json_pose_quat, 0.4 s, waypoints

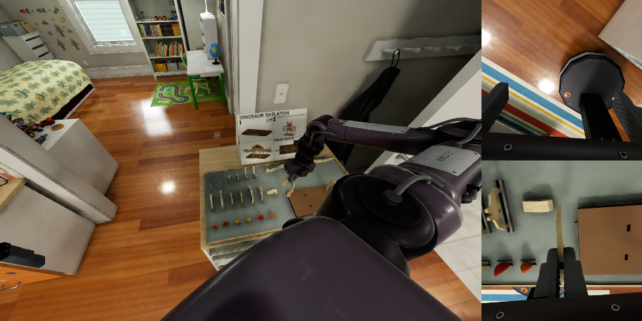R 289 -500 988, 6 9 -99, -49 -86 -11, 4. L 420 275 1220, 0 0 -100, 0 -100 0, 110. Base. Head -40 48. Camera 114 -52 1587, 51 -43 -75, -64 -77 0
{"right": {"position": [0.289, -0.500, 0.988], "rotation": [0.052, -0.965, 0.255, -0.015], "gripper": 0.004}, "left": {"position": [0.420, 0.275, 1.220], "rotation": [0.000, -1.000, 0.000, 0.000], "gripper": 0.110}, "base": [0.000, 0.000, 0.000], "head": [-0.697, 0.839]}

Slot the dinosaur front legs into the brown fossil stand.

{"right": {"position": [0.214, -0.558, 0.971], "rotation": [0.061, -0.965, 0.255, -0.017], "gripper": 0.000}, "left": {"position": [0.420, 0.276, 1.220]}, "head": [-0.696, 0.839]}
